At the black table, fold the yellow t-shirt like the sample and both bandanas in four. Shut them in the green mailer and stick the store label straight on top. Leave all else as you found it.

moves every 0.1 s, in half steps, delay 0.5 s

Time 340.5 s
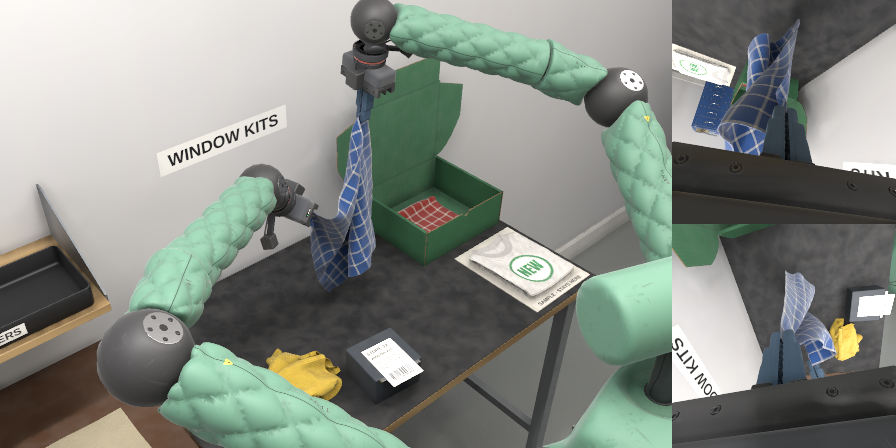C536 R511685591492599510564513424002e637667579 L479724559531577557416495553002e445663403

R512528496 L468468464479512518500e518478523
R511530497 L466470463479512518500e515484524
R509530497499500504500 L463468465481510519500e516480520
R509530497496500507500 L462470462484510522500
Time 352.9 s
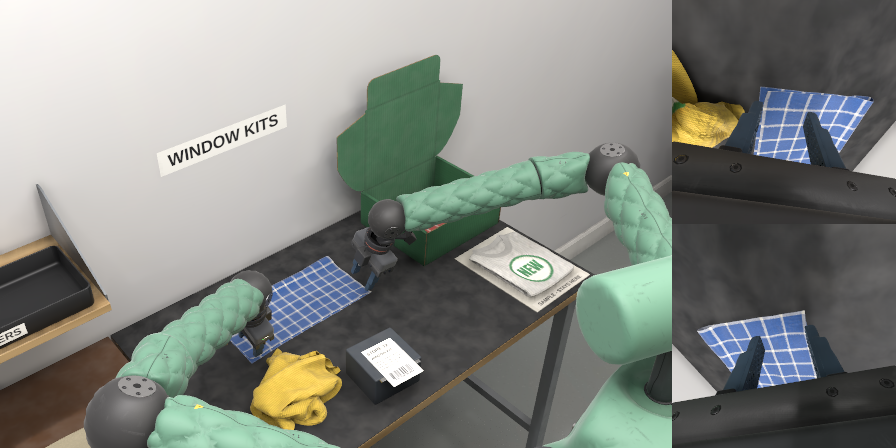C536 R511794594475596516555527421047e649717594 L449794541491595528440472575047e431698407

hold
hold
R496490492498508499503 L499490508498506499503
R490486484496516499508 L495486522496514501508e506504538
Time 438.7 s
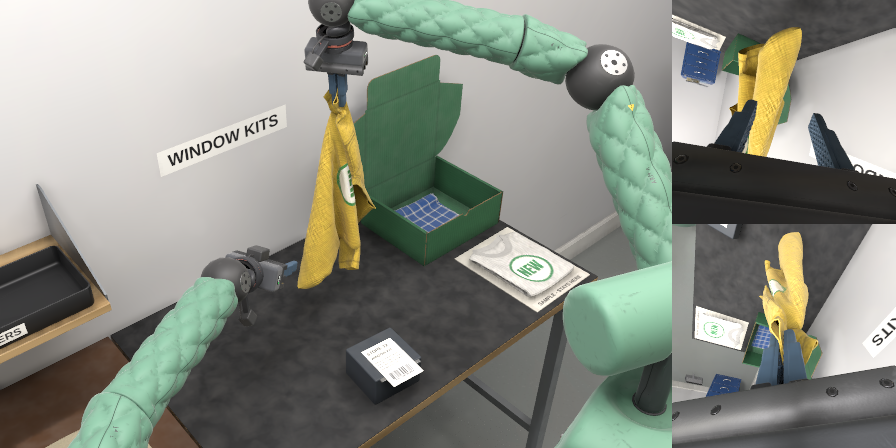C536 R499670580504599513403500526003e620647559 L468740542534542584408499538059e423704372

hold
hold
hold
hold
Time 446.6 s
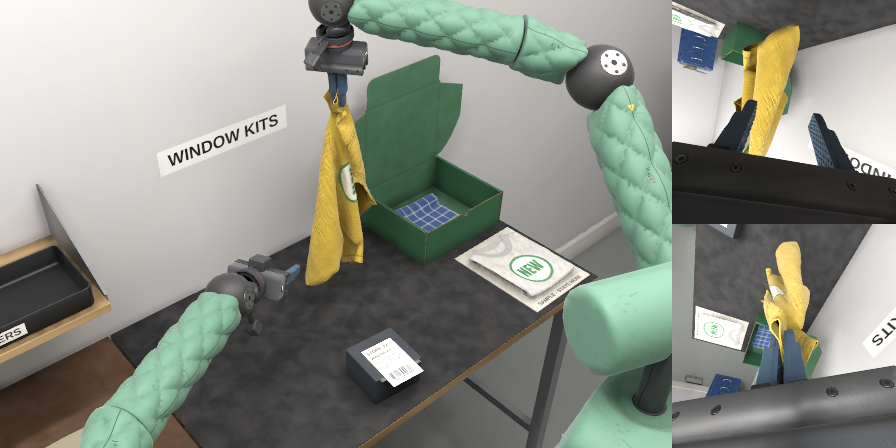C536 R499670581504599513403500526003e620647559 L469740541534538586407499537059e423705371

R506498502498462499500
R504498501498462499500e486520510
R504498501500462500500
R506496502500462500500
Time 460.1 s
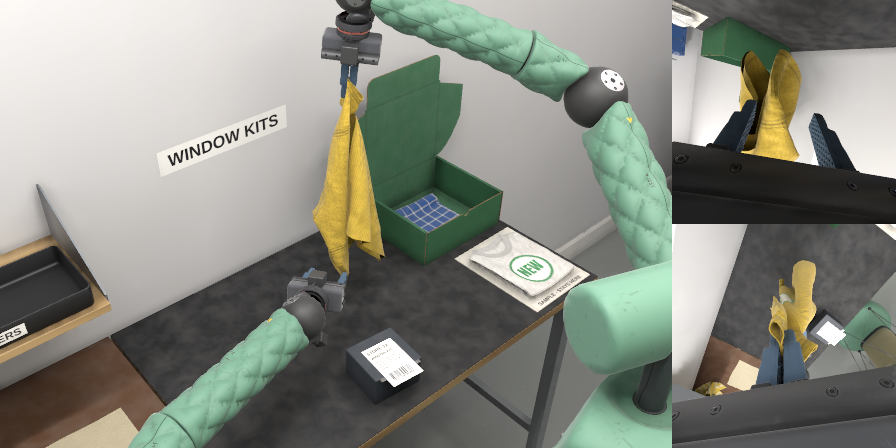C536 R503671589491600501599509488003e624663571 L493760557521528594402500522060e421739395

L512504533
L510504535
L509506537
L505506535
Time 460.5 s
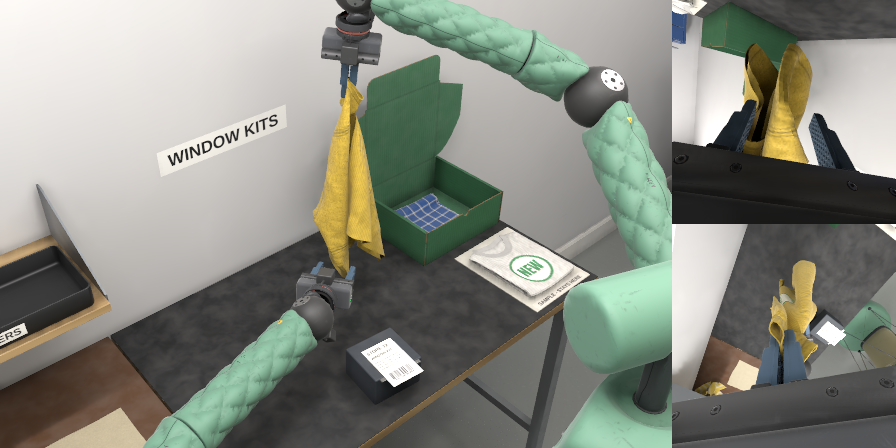C536 R503671589491600501599509487003e624663571 L497760564522521595403499522060e423747402

L505506529
L503502522
L503498509
hold
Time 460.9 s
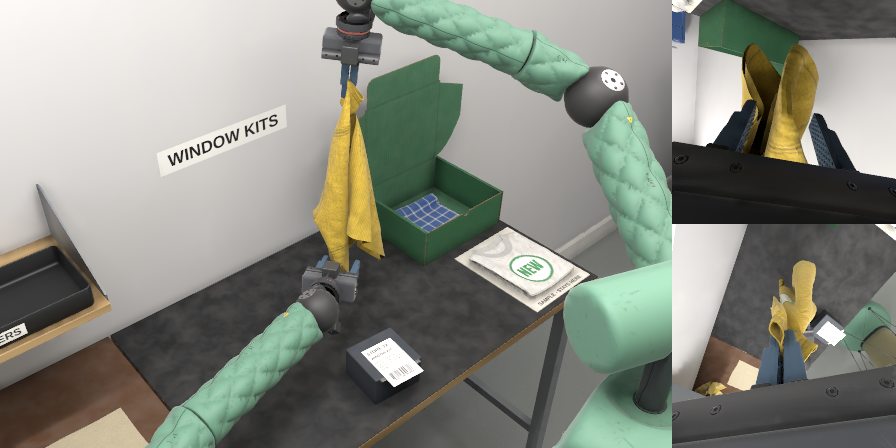C536 R503671589491600501599509487003e624663571 L499762572522521595403499522060e425749409

hold
hold
hold
hold
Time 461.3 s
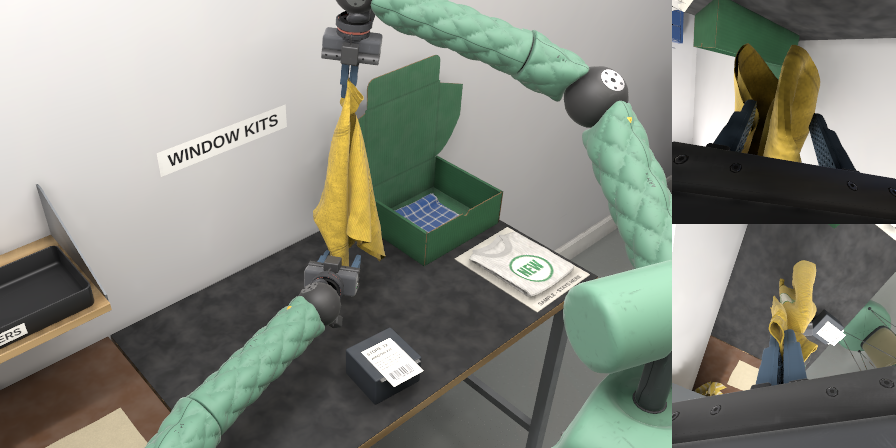C536 R503671590491600501599509488003e624663571 L500763576522521595402499522060e426750414

L500498500
hold
L501498498
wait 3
L503498499501500498491
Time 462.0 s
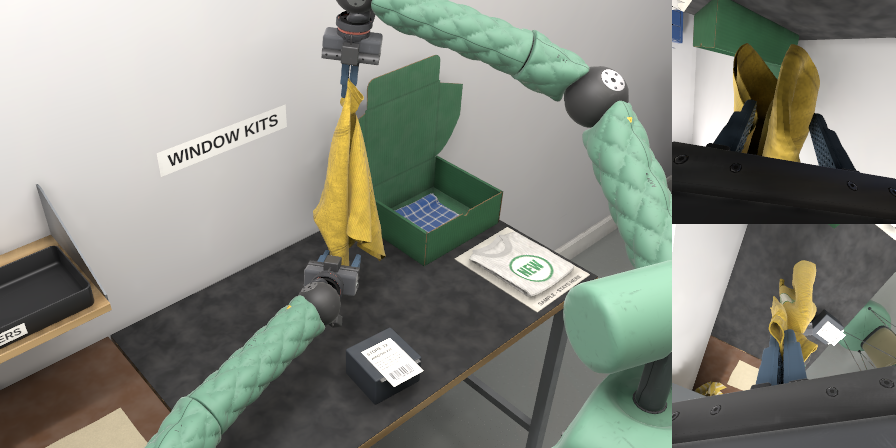C536 R503671589491600501599509487003e624663571 L499763576521521595402499522060e426750414

hold
L503498499500500500500
hold
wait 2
L501496498500500500491
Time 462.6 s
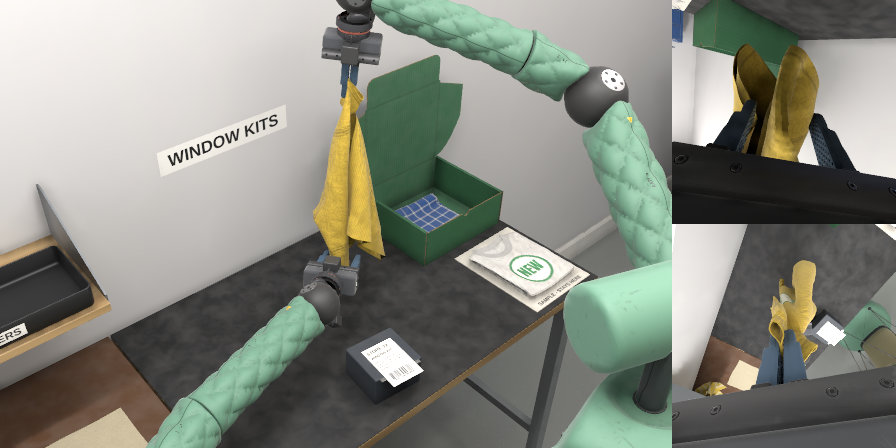C536 R503671589491600501599509487003e624663571 L499763576522521595402500522052e427751413

hold
hold
hold
L503498499500500500491
hold
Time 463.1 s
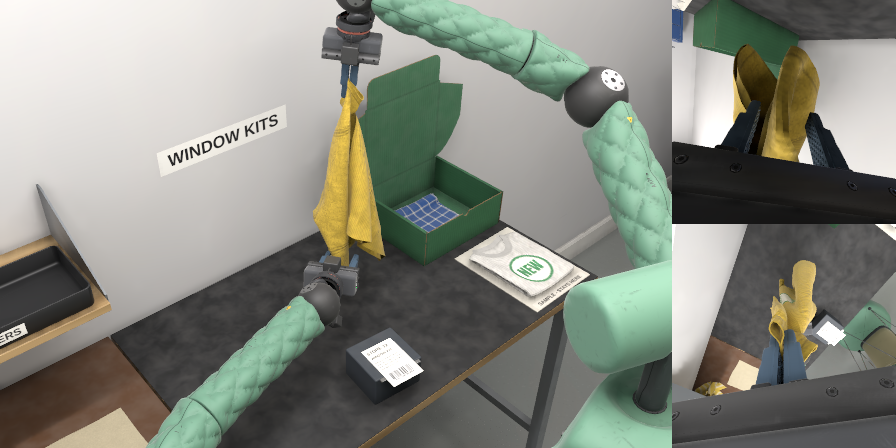C536 R503671589491600501599509487003e624663571 L499763576522521595402500522043e426751414

hold
hold
L503496499500500500491
hold
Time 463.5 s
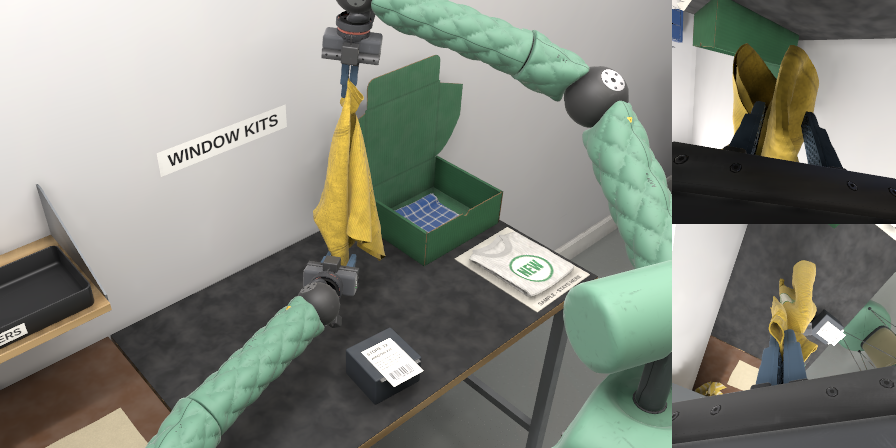C536 R503671589491600501599509487003e624663571 L499763576522521595402500522033e426751413

hold
hold
L501496498500500500490
L501496498500500500490
L503498499500500500503
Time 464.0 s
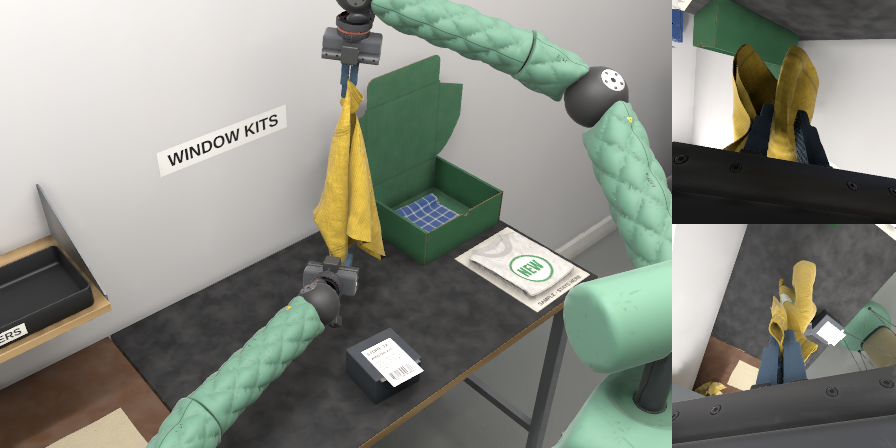C536 R503671589491600501599509487003e624663571 L499763576522521595402500522024e426751414

L503498499
L503498499502500501493
hold
hold
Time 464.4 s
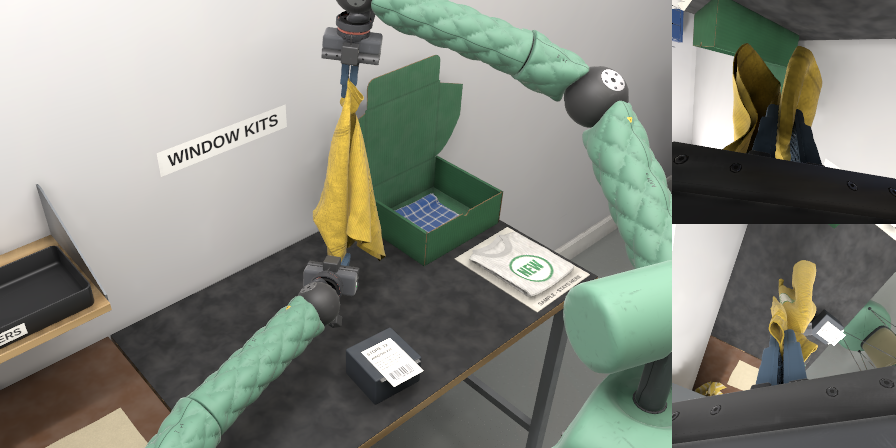C536 R503671589491600501599509487003e624663571 L499763576522521595402500522017e426750413

hold
L503498499500500500497
hold
hold
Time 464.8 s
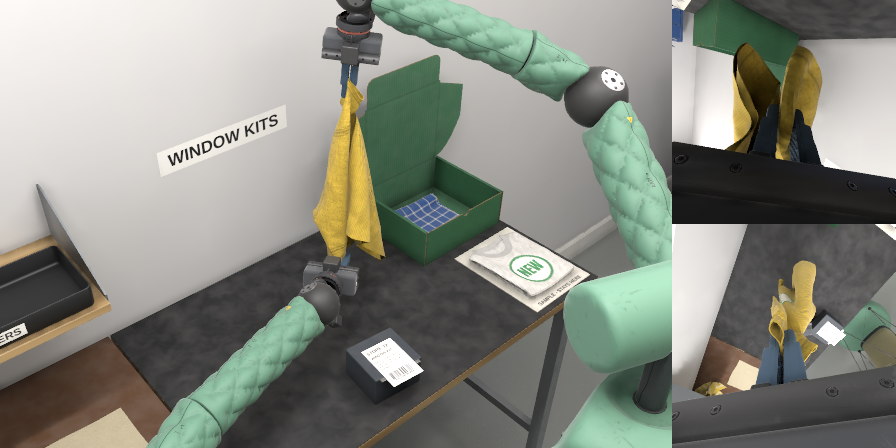C536 R503671589491600501599509487003e624663571 L499763576522520596402500522010e427752413

hold
L501496498500500500495
hold
hold
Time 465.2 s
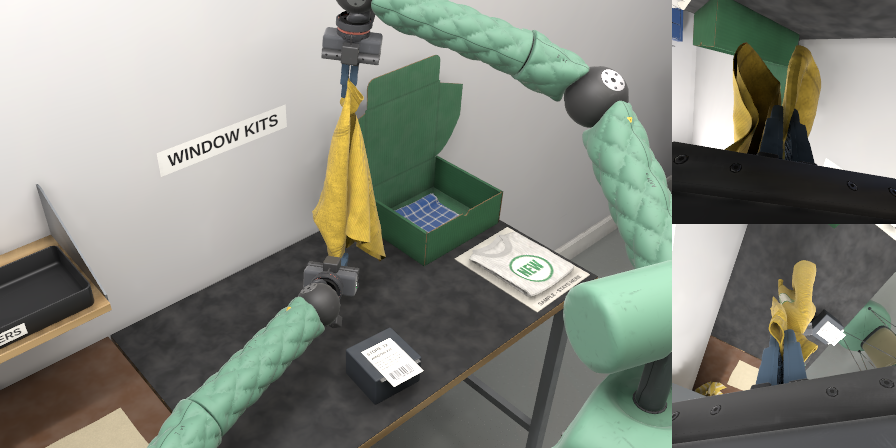C536 R503671589491600501599509487003e624663571 L499763576522520595402500522005e427752413

L503498499
hold
hold
hold
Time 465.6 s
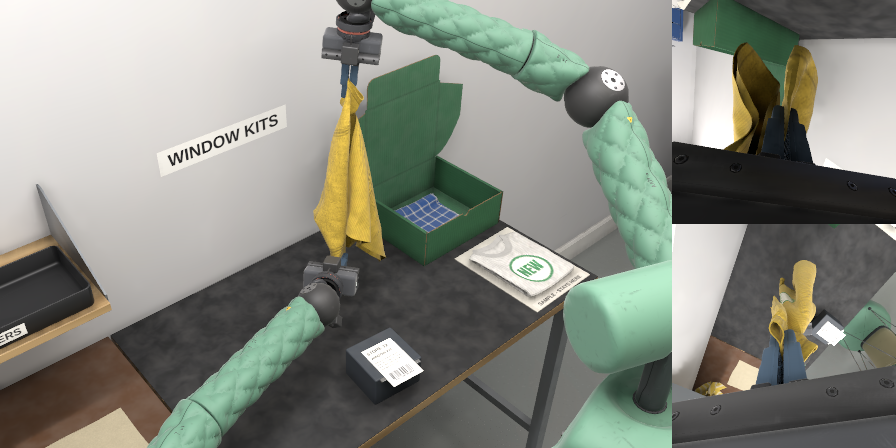C536 R503671589491600501599509487003e624663571 L499763576522520595402500522003e427751413

hold
hold
hold
hold
hold
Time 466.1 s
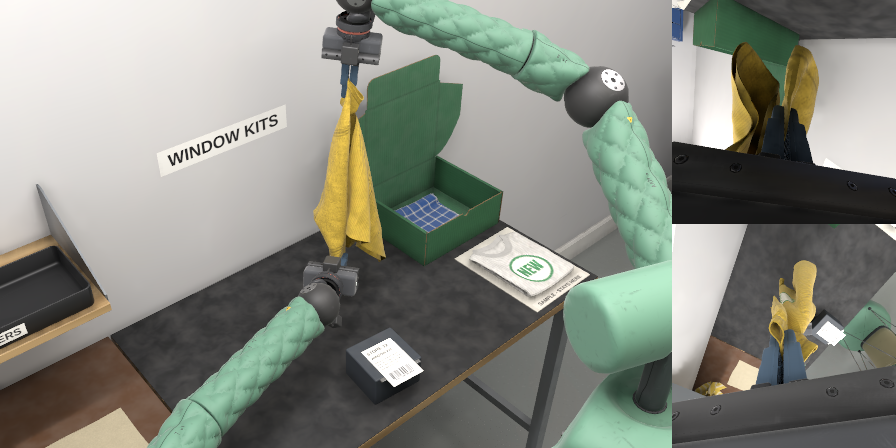C536 R503671589491600501599509487003e624663571 L499763576522520595402500522003e427752413

R505498497503496499500 L498494499493500502500
R510498495503494497500 L492488497486500504500
R515500492505492497500 L484480497479500506500
R519500494505490497500 L482478496475502506500e496378518
R521502492508488496500e498502499 L480474496470502507500e504362520
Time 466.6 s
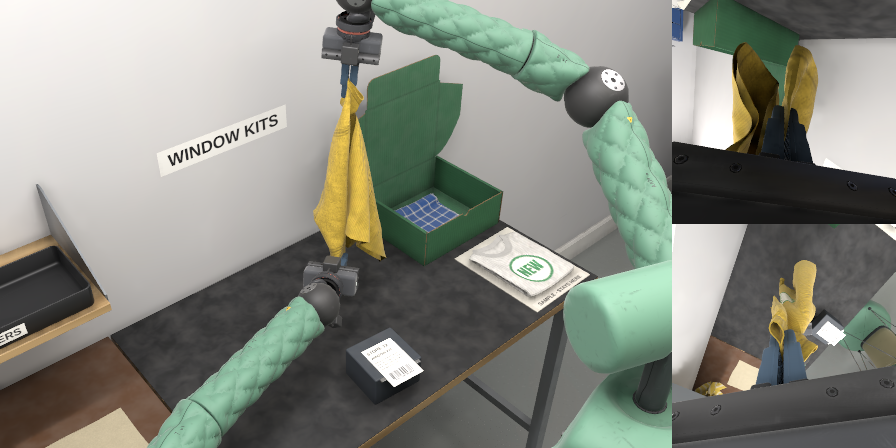C536 R503671589491600501599509487003e624663571 L499763576522520595402500522003e427752413

R520504492506488496500e501494496 L480476496468502506500e513352523
R518504489506490496500e502490494 L480476496470500507500e523348527
R518504489506490496500e504490495 L480476498470500507500e532356530
R518506489508488496500e501496498 L484476499470500509500e535376533
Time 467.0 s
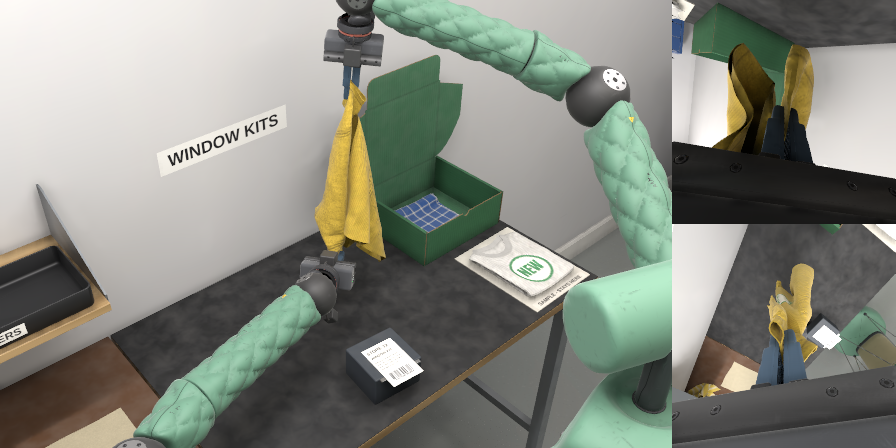C536 R505671589493600504600507494003e626663572 L496760576521535591403500523003e425733415

R518506489508488496500 L482474503468500508500
R519506487508488496500 L487476502468500506500
R517506487506488496500 L488476504470502507500
R516506484508490496500 L490476505474506508500
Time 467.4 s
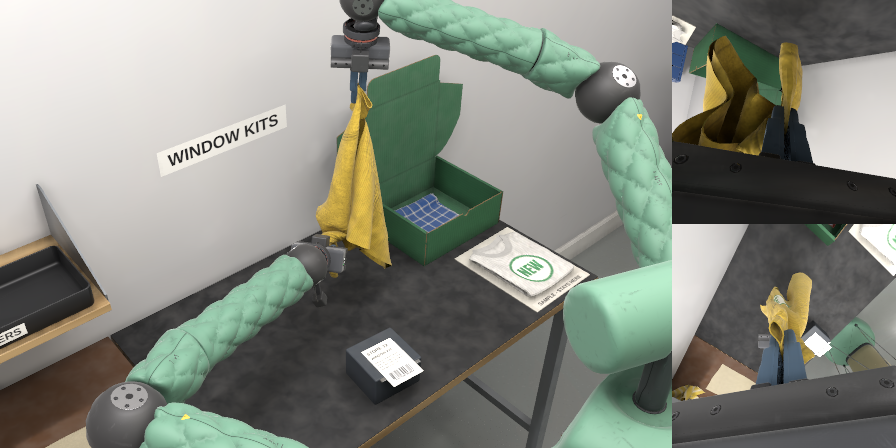C536 R509673587496600508600504502003e630660570 L491756576519554582403500523003e428704417

R515506482509490499500 L491476508479512508500
R515508480510490501500 L491474510484518510500
R515508480511490504500 L491474510488524511500e509516537
R515510480511490504500 L492472512488526511500
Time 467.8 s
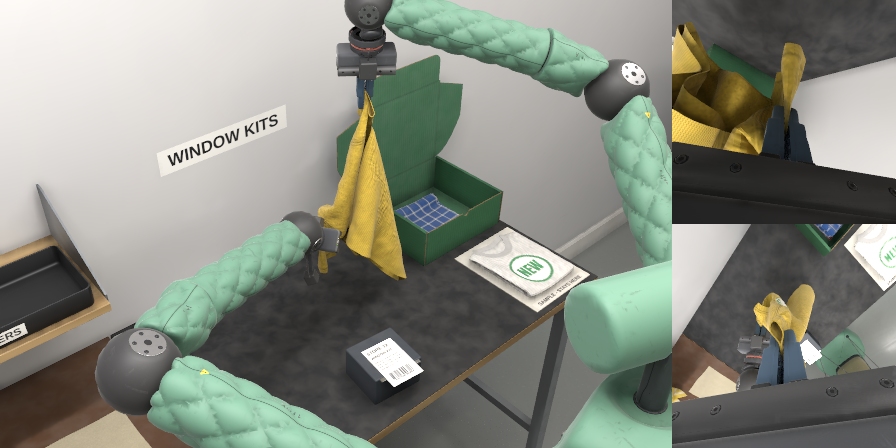C536 R512675585498599513599501510003e633659571 L488752577517569570403499524003e435687422

R515510480511490504500 L492472512489526509500
R517512480511490504500e515506505 L490474511489526509500
R516512478511490504500 L487474513491524510500
R516512476511490504500 L491472514490524511500
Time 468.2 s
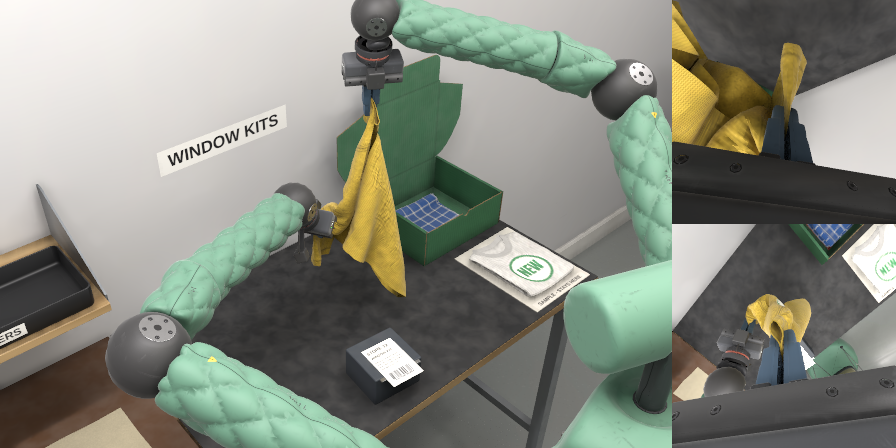C536 R515677582496598520599500517003e638660571 L486747579519579558407497536003e437686427

R516512476509490503500 L490472511488524511500
R516514478511490504500 L489472513488526511500
R514514475511490504500 L489474513488526511500
R514514475511492504500 L489474513490526511500e528504556
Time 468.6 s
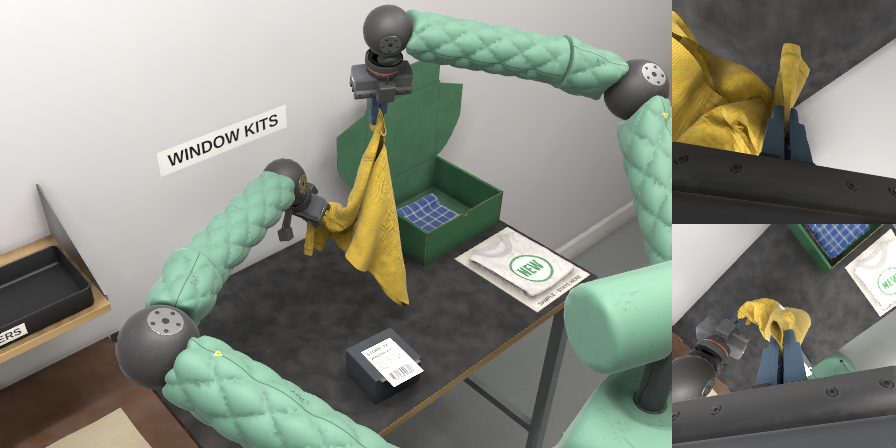C536 R518680578492596528597501524003e644660572 L484742582524585548415494553003e439688433

R516514476511492504500 L489472513491526510500e530500554
R514514475511490504500 L489472513491524510500
R514514475511490504500 L487472513488524511500
R514514477509490503500 L490474511488526511500
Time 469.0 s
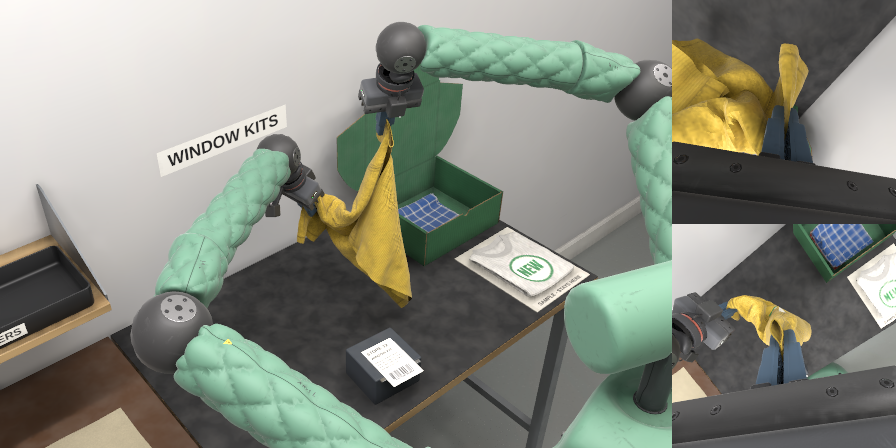C536 R521684574487593535595502531003e649661573 L481737585525590536427493568003e443688441

R513514479509490503500e511508504 L491476510491524510500
R508508484508494503500e504506501 L494484504494514506500
hold
hold
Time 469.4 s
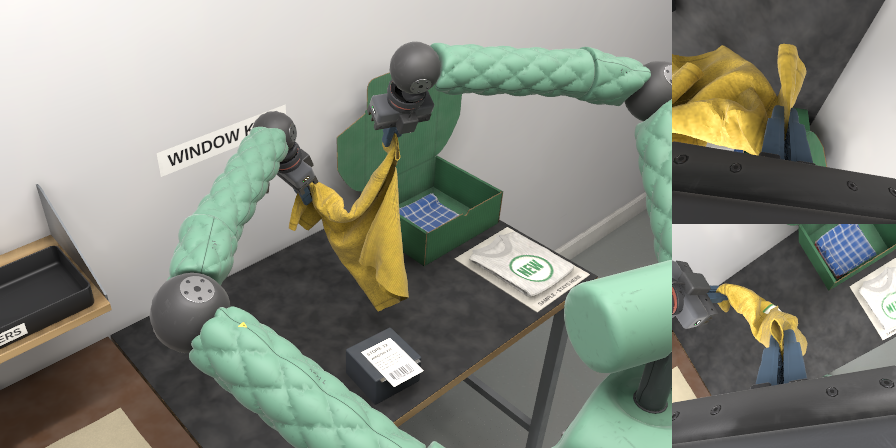C536 R524688569482589542593501537003e654662573 L479731589523595523443495582003e448686449

hold
L499496497500502500500
L501496498
R499498496
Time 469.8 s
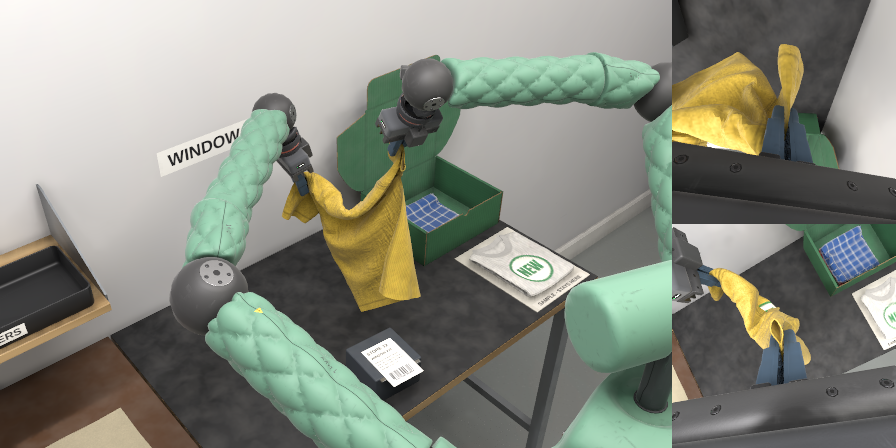C536 R526690567479587545591501541003e657663573 L478729591522596517450496587003e453685454

hold
hold
hold
R499496496
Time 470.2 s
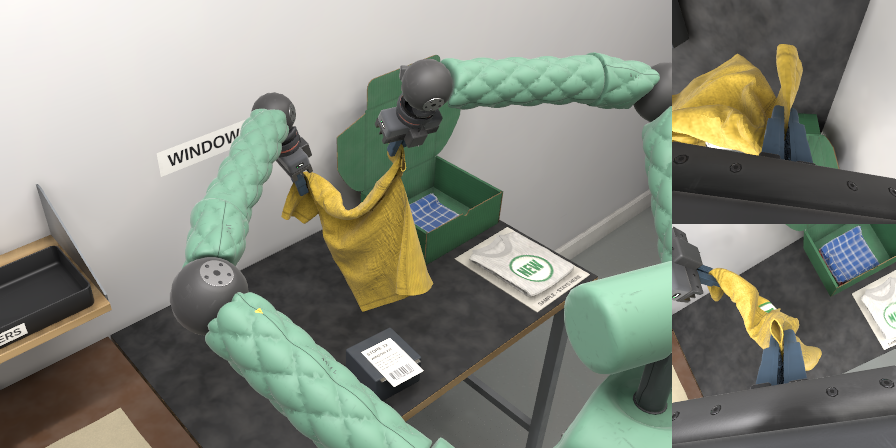C536 R526690567479587545591501541003e657662573 L478729591522596517451496587003e453685455

hold
hold
hold
hold
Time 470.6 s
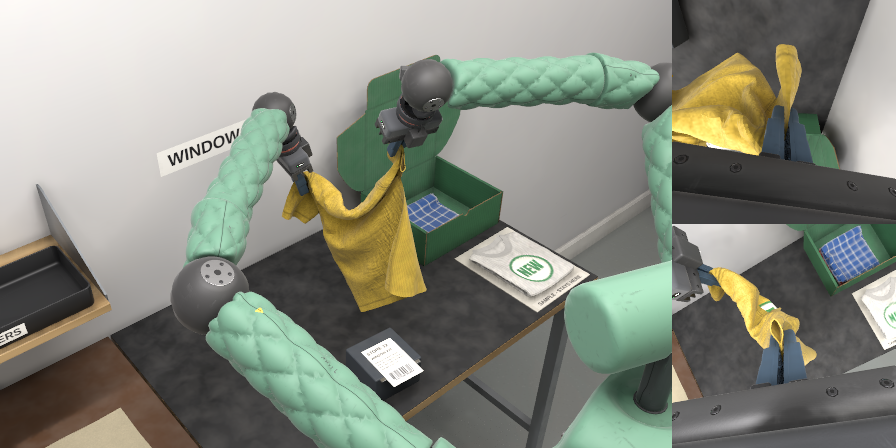C536 R525690567479587545591501540003e657662573 L478729591522596517451496587003e453685455

L499496497500502500500
R504502489506496502500 L495488503497510503500
R508510482509492503500 L493480508491520508500
R514512477511490504500 L494474511490524511500e548498560
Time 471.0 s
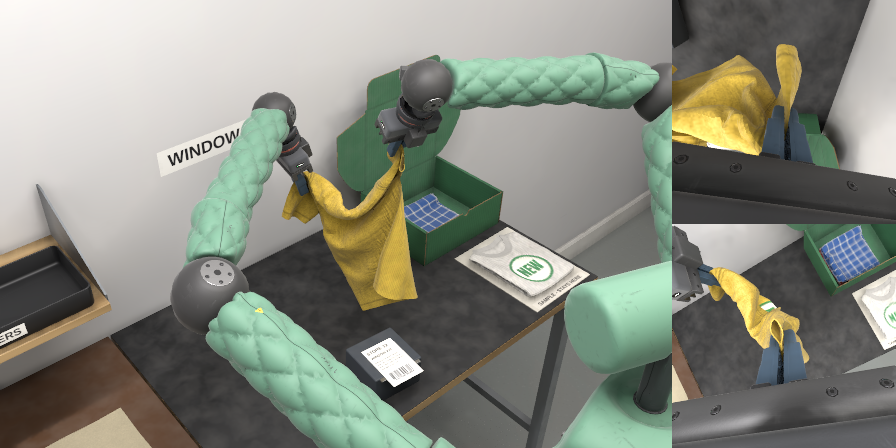C536 R525690567479587545591501541003e657662573 L478729591522596517451496587003e453685455

R513512479511490504500 L494476511490526511500e550496559
R512510477509492503500 L493474508492526510500
R508510475507492504500 L491476508497528508500
R506508477507494504500 L491478508502528507500
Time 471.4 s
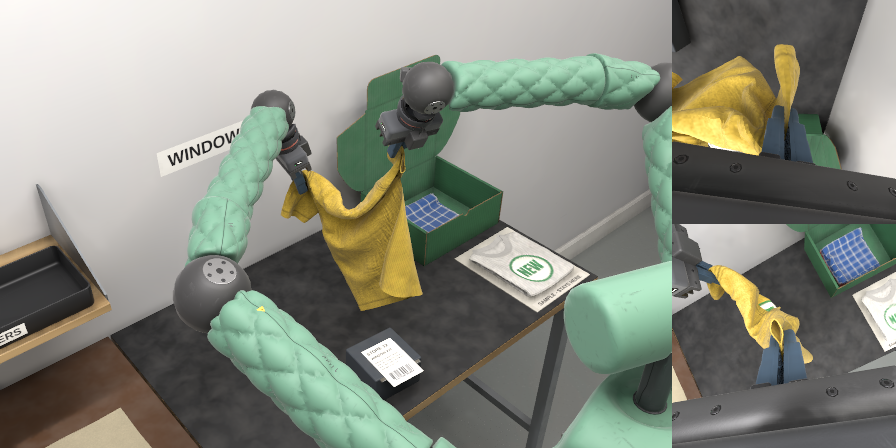C536 R526691565477585547590500543003e658663573 L477727592521597512457498590002e456685458

R507510479505494504500 L493478508502528507500
R507510479505496504500 L495476509502530507500
R509510478505494504500 L497476509502530507500
R508510477507494504500 L497478509502530507500e537506540
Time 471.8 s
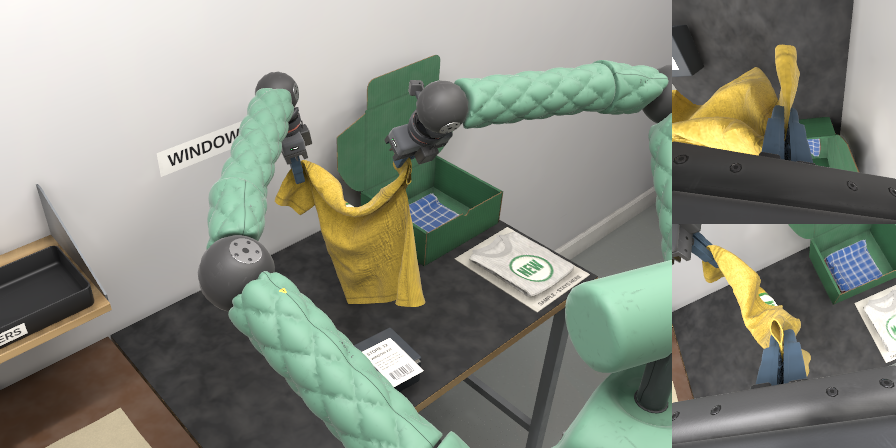C536 R529694561472581551588500548003e662664574 L475723595515599504475500597002e463682465

R506508477507494504500 L497478509502528507500e538504538
R506508477505496504500 L495476509503528505500e535508539
R504508476505496504500 L497478509503528505500e535512539
R503510478505494504500 L497482509502530507500e537512540
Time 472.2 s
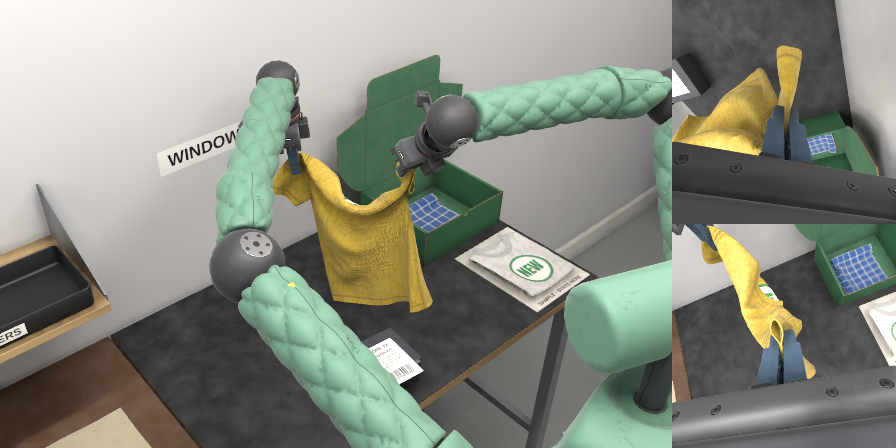C536 R530697557468578554586500551003e664665574 L474719597512599503496498600002e467682469

R503510478508494503500 L497480509502530507500e539510540
R505508478507494504500 L499478510502530507500e541510541
R504508476505494504500 L499478510502528507500e542512539
R502506475505494504500 L501480511502528507500e542512539
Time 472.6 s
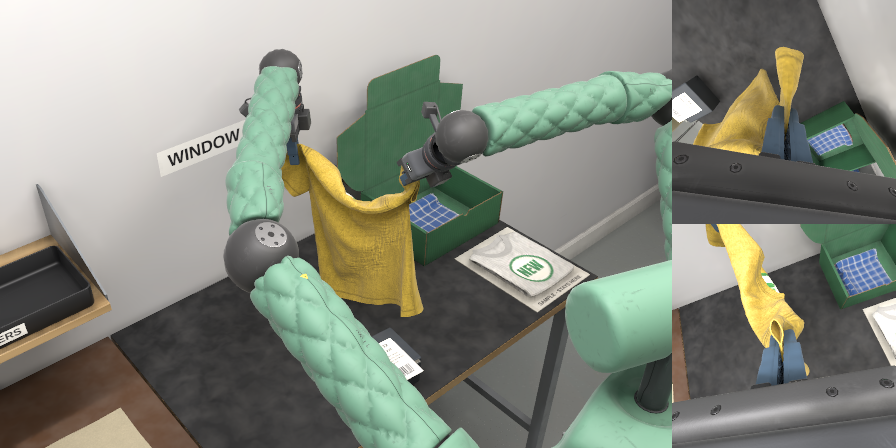C536 R531699553463574556584501555003e665666574 L473714600507600502519497598002e471680473

R502508475507494504500 L501480509503528505500e539512540
R502508475507494504500 L499480508503530505500e540512538
R501508477505494504500 L499480508502528507500
R499506477505496504500 L503480509502528507500
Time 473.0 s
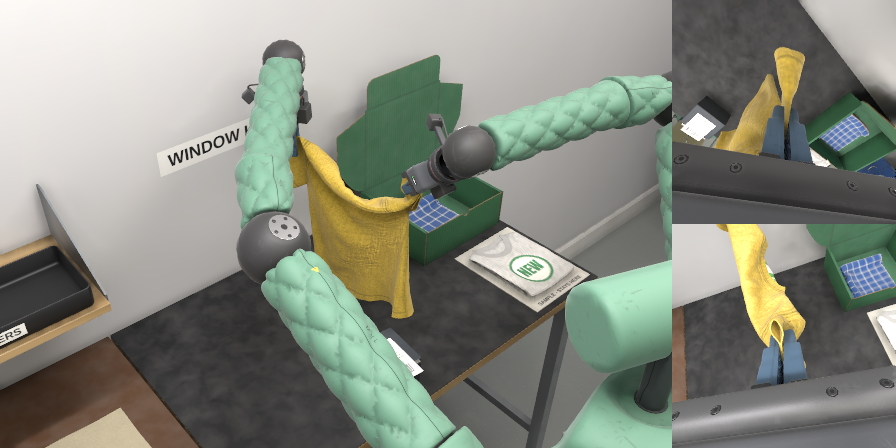C536 R532702549459571557581500558003e666667575 L473711603503600502539497592002e476679476

R501508477505496504500 L501482509502528507500
R499508477507494504500e495504503 L501482509502530507500
R499506478507494504500 L504482508503528505500
R501504479 L503484505503522505500
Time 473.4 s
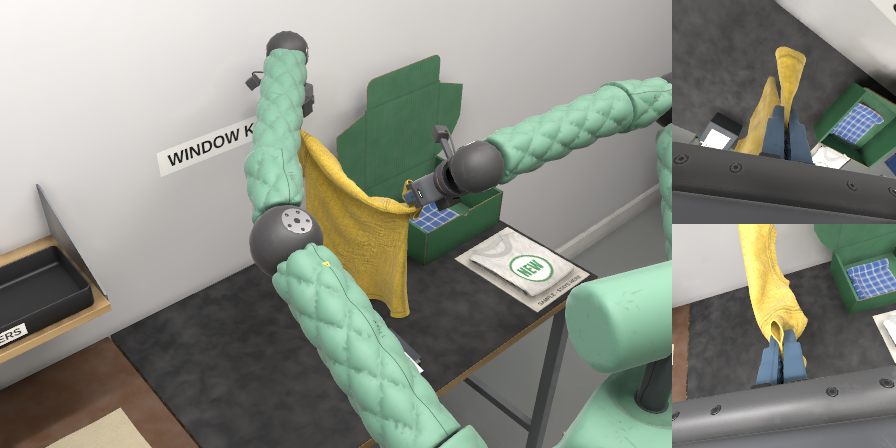C536 R532704545454567559579500561003e666667575 L473707606499600503557498582002e481678480

R499502483504496501500 L499488502501516503500
L501492498499510502500
L501496496
hold
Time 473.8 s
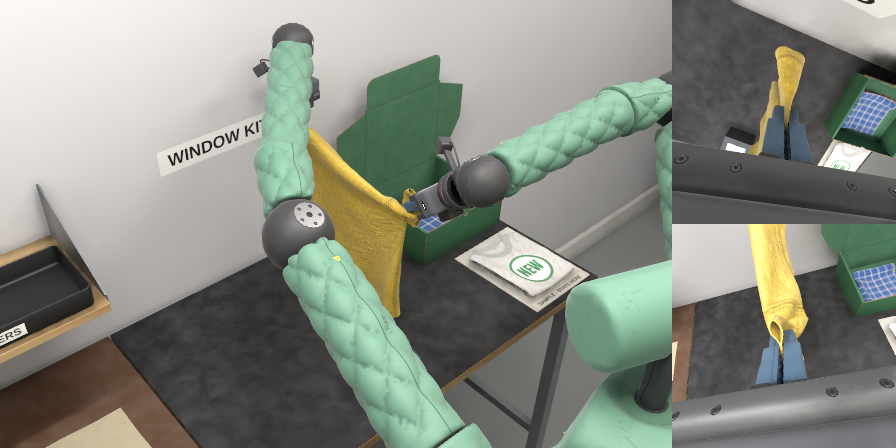C536 R532706541450562560577500564003e665666574 L474704609496600504573500569002e485678482

hold
hold
hold
R499496496
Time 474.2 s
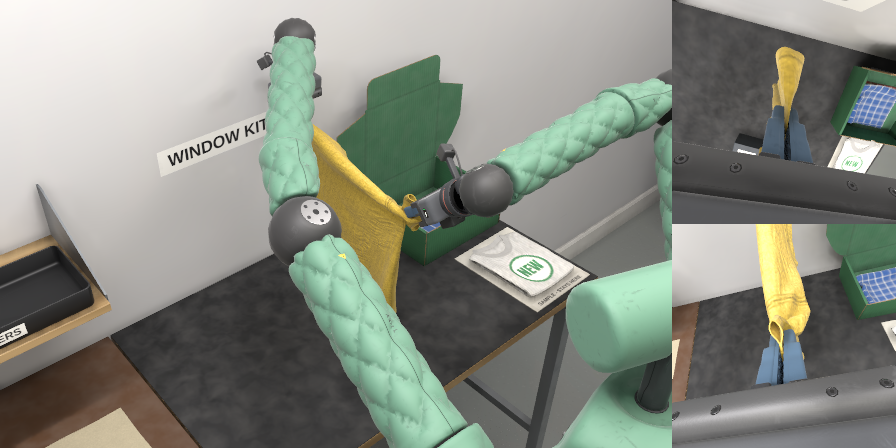C536 R532706540449562560576499565003e664666574 L474703610495600504577501564002e487677483

R498496493
hold
hold
hold
hold
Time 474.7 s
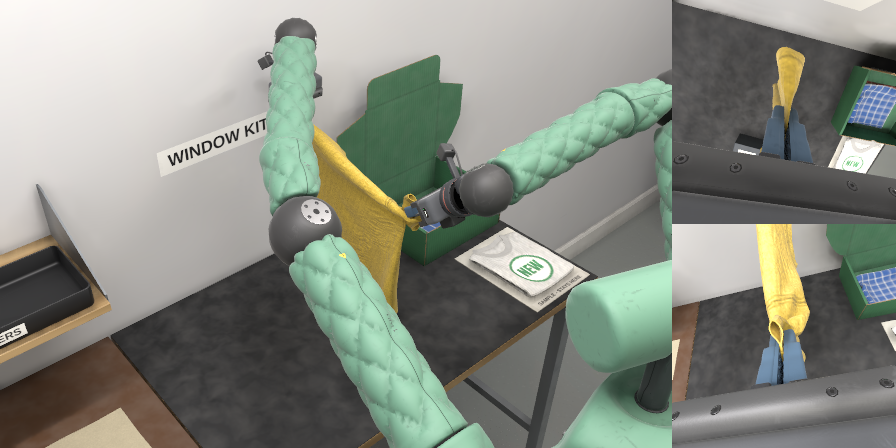C536 R532706540449562560576499565003e664666574 L474703610495600504577501564002e487677483

hold
hold
hold
hold
hold
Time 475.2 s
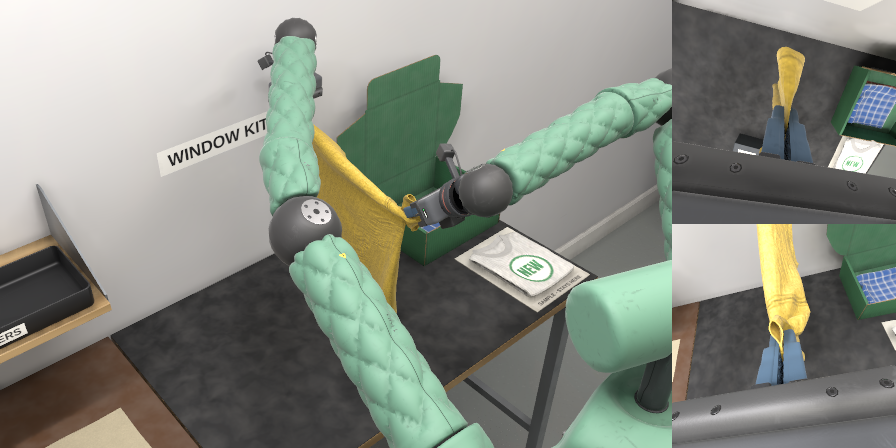C536 R532706540449562560576499565003e664665574 L474703610495600504577501564002e487677483

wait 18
B500494500
B500483500
B501471501
B501463500
B501458500
B500460500
R499496496500500500500 B500467500
B500478499
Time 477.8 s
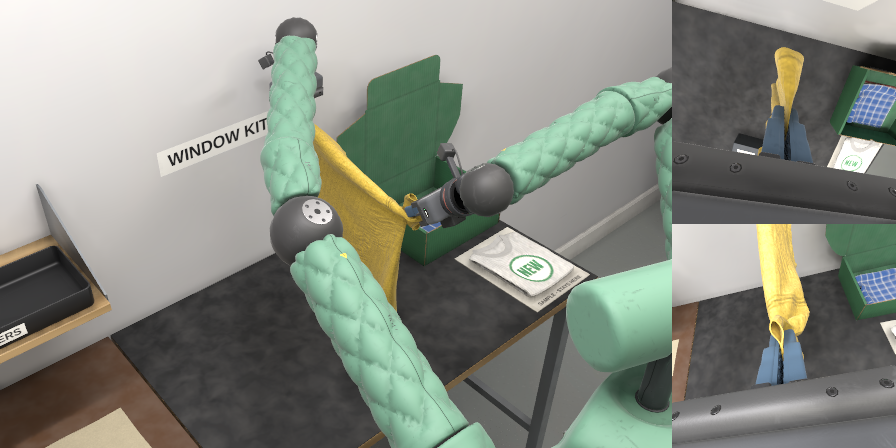C536 R534706542450562561576499565003e669666579 L476703612495600505576501564002e492678488

hold
hold
L497498491
hold
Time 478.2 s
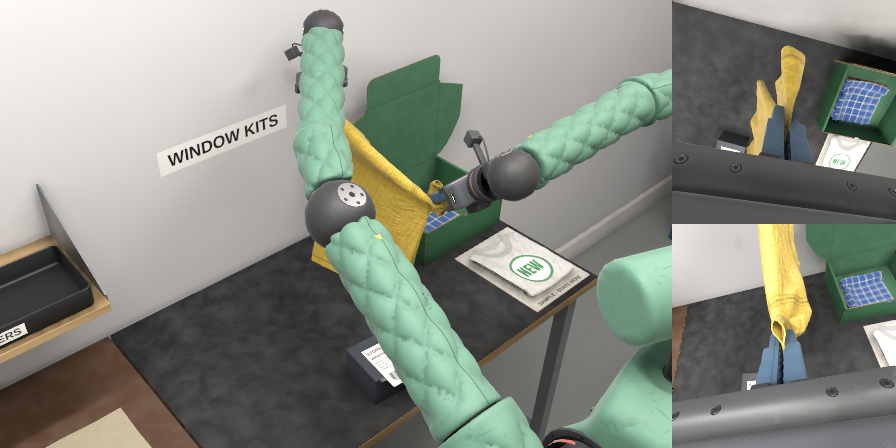C536 R550706555449562560576500565003e681666589 L492703625494600504577502564002e504677497

hold
hold
hold
hold
